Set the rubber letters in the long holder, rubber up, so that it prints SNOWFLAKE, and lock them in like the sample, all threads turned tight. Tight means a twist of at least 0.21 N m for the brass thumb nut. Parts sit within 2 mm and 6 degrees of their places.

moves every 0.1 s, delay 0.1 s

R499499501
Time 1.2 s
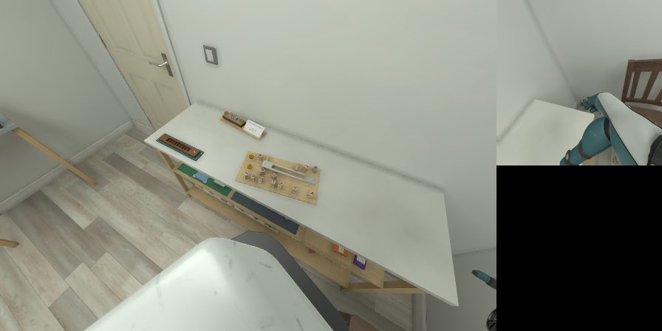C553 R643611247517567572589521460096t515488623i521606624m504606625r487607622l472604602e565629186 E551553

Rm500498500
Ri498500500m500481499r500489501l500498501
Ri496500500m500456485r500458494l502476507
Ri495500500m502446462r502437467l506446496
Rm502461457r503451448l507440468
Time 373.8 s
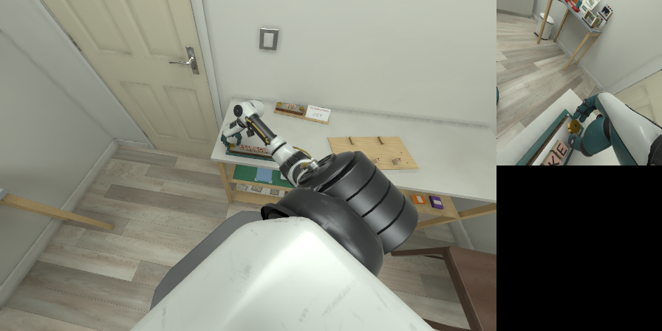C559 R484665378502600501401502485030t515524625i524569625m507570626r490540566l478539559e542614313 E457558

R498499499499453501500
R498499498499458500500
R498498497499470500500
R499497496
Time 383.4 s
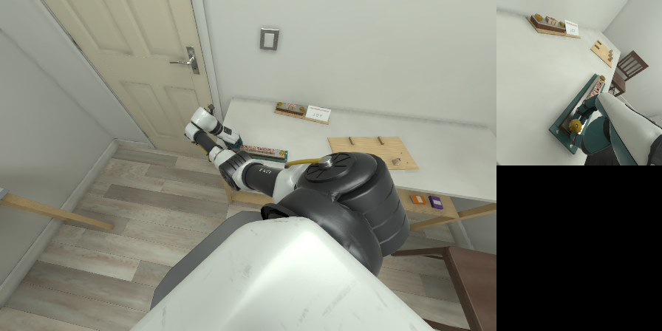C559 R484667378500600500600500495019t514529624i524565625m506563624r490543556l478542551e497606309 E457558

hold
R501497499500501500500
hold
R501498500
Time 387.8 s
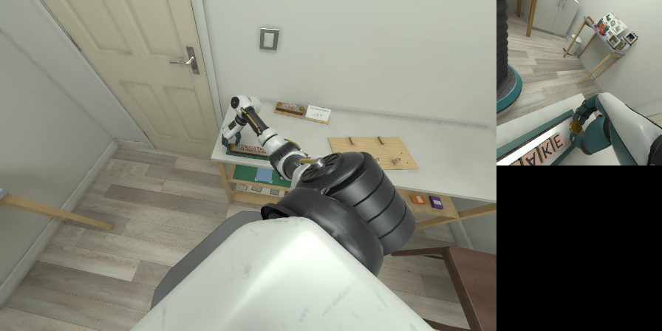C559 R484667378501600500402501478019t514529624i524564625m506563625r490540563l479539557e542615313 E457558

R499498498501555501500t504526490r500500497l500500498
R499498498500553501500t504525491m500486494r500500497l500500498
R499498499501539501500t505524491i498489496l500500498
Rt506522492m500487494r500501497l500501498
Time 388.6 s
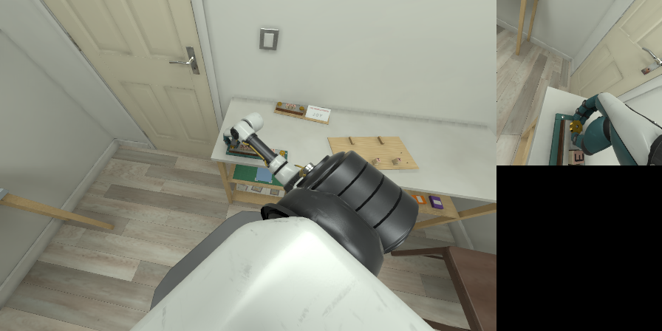C559 R484667378500600500416500555019t512529624i524563625m506563625r491541557l479541552e548623299 E457558

R499498499500519500500t508520494m500489495r499502499
R499498498500527500500
R499498498500519500500
hold
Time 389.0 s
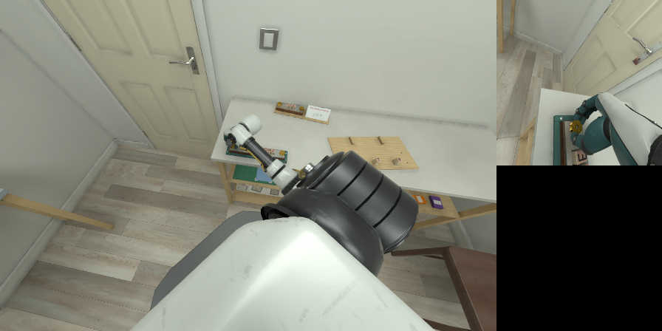C559 R484667378500600500428500570019t512529624i524563625m507564626r490543556l478542551e546625295 E457558

R500498500500502499500t509519494m499487495
hold
R500498499
hold
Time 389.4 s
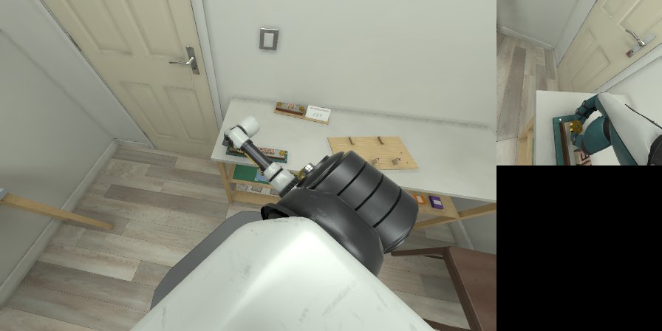C559 R484667378500600500434500575019t513529624i524563625m506564626r490543556l478542551e544625294 E457558

R500498499501505500500
R500498499500511500500
R500498499500511500500t509520494
hold
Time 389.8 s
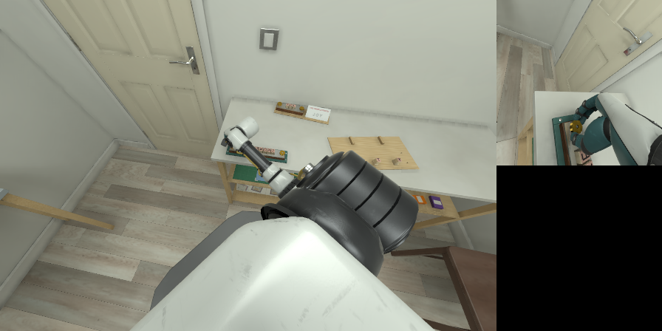C559 R484667378500600500438500578019t513529624i524563625m506564626r490543556l478542551e543626293 E457558

hold
R500498499500506500500
R500498499500510500500t510520493
hold
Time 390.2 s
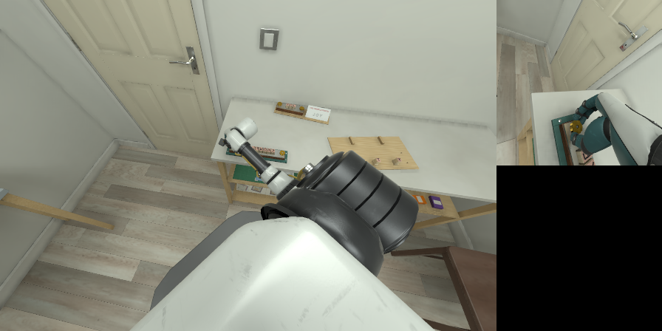C559 R484667378500600500443500582019t513529624i524563625m506565626r490543556l478542551e542626292 E457558

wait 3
Rt509515496i499494498m499490496
R500497499t503505499i500498499m500496499
Rt500499500i500501500m500501500
R500494499t500497500i499503500m500503500
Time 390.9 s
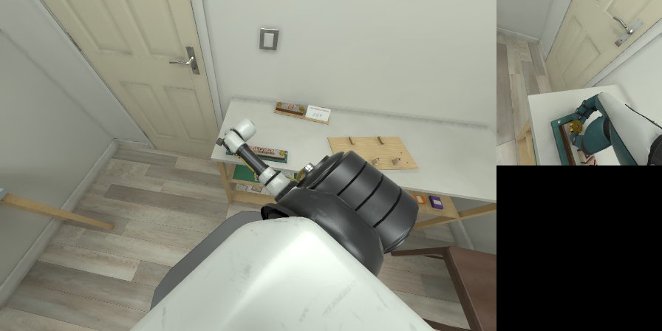C559 R484667378500600500448500586021t513528624i524564625m506565626r490543556l478542551e541627291 E457558

R500482499t500495500i499505500m500505500
R500467499501499499500t502485500i500515500m500515499r500498504l500499501
R500450495503491495500t502488500m500512499r500499504l501498505
R500442490506480489500i500508500m500507499r500498507l500499504
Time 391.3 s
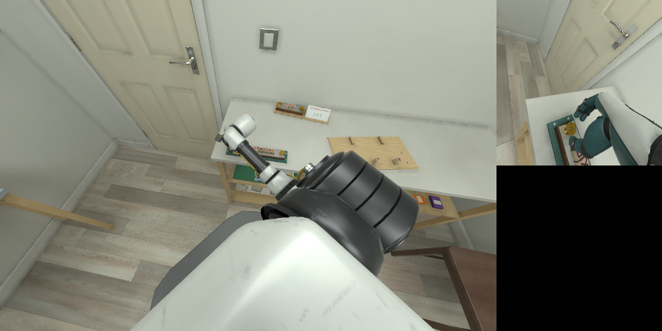C559 R484659378501600501448500585042t514518624i524575625m506576626r490541558l478541552e541626292 E457558

R501450484512467483500t501498500l500499503
R504466479518457480500r500499505l500500502
R506483475522453481500r500500502
R509491473526451484500r500500502l501500502
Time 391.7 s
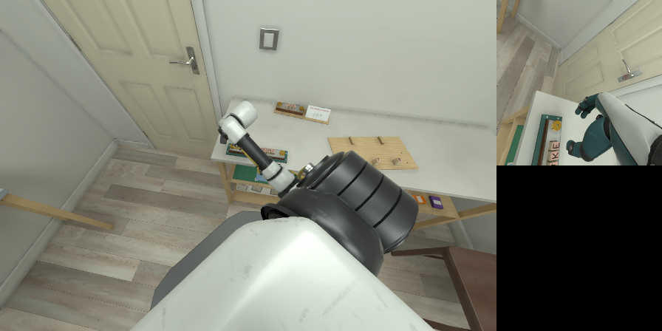C559 R486642373517596524416502554050t515514624i524580625m506580625r490540565l478540557e544626294 E457558

R511498472529452489500
R513501472529453494500l500500502
R514502473528457498500
R514501475524462502500l500500501
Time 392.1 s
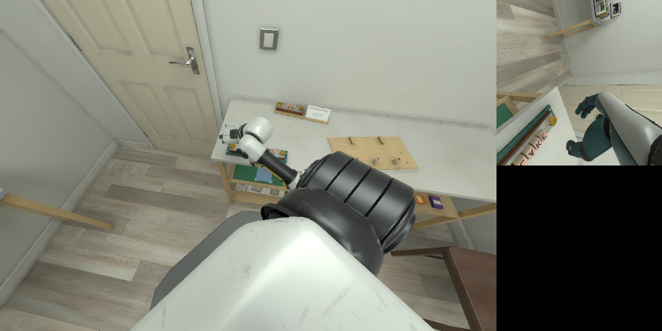C559 R490641364501576565400506494050t515514624i524579625m506580625r490540566l478540559e565623286 E457558

R511500478518470504500
R508497481512478505500
R505496486507487504500
R503496489503493502500
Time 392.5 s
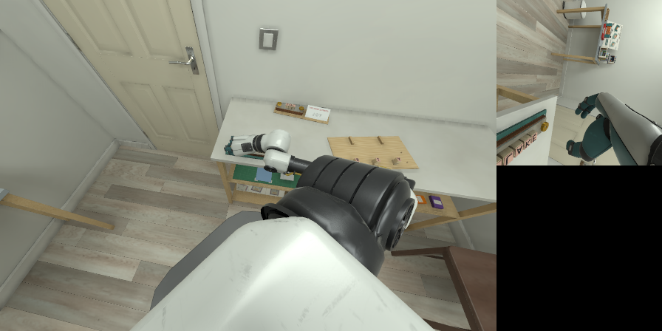C559 R493640356471559575409506460050t515514624i524579625m506580625r490540566l478539559e593601289 E457558

R500497494
hold
hold
hold
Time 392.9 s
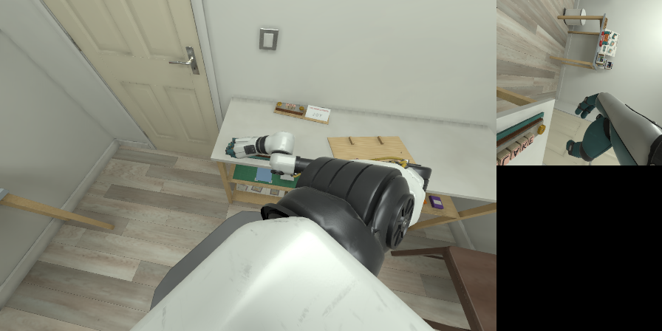C559 R494639354467557575410506456050t515514624i524579625m506580625r490540566l478539559e598593292 E457558

hold
hold
hold
hold
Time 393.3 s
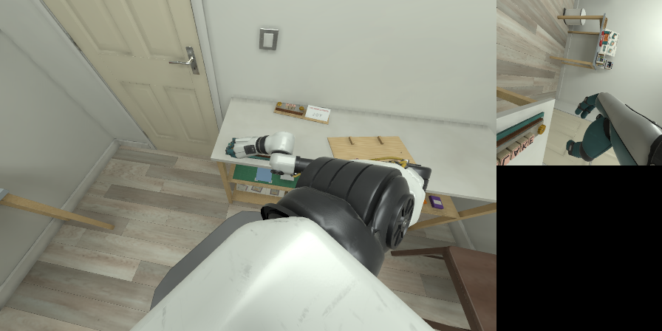C559 R494639354468558575410506457050t515514624i524579625m506580625r490540566l478539559e598593292 E457558

hold
hold
hold
hold
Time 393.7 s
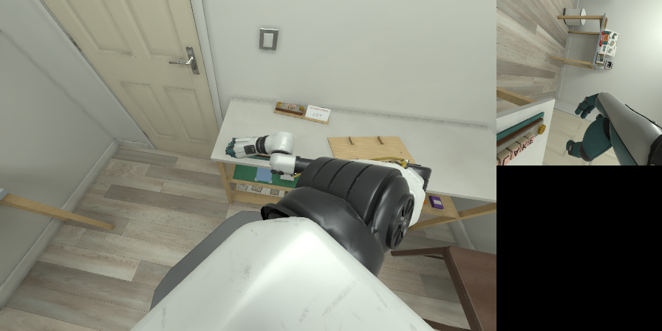C559 R494639354468558575410506457050t515514624i524579625m506580625r490540566l478539559e598593292 E457558

done
